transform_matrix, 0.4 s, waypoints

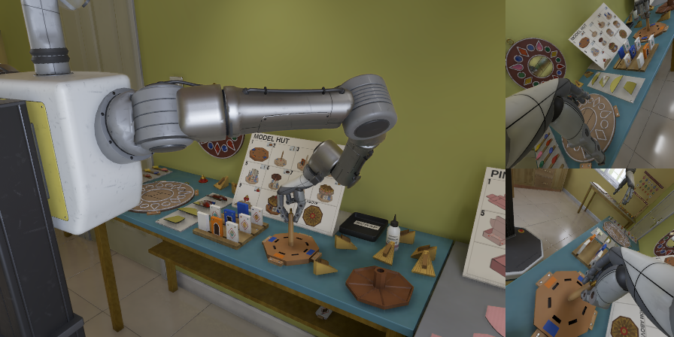R 563 -267 116, -1 -1 -100, -3 100 -1, 8, tips 16 36 134, 26 61 135, 6 60 134, -11 47 60. L 497 402 222, 0 0 -100, -82 57 -1, 104, tips 9 10 133, 25 -112 135, 6 -113 135, -11 -113 131. Base. Camera -396 -704 650, 81 48 -33, 50 -86 -3
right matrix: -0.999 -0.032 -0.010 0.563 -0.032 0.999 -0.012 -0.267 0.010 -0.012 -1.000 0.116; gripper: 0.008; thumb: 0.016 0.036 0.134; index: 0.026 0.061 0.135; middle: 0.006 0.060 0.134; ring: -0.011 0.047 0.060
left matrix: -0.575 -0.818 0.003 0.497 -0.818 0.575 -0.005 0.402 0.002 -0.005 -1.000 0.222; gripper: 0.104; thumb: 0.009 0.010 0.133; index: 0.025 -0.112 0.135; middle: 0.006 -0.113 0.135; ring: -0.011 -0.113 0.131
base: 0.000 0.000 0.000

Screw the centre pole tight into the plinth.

right matrix: -0.652 0.758 -0.001 0.562 0.758 0.652 0.001 -0.265 0.002 0.000 -1.000 0.116; gripper: 0.000; thumb: 0.015 0.048 0.131; index: 0.024 0.056 0.133; middle: 0.006 0.057 0.134; ring: -0.011 0.046 0.060
left matrix: -0.575 -0.818 0.003 0.497 -0.818 0.575 -0.003 0.402 0.001 -0.004 -1.000 0.223
